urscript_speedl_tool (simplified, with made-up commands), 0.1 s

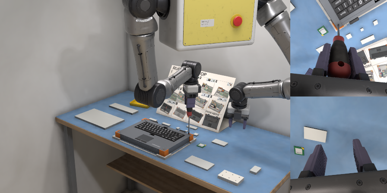R 426 711 1547, 6 98 17, 94 0 -33, 52. L 206 628 1609, -1 100 0, -12 -1 99, 31. Base. Camera 829, 0 34 94, 100 1 0

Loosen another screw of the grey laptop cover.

right: speedl(in_tool([0.000, 0.000, 0.000, 0.00, 0.00, 0.00]), a=5)
right: rq_move(114)
left: speedl(in_tool([0.000, 0.000, 0.000, 0.01, 0.04, -1.17]), a=5)
left: rq_move(255)
set_base([0.000, 0.000, 0.00])
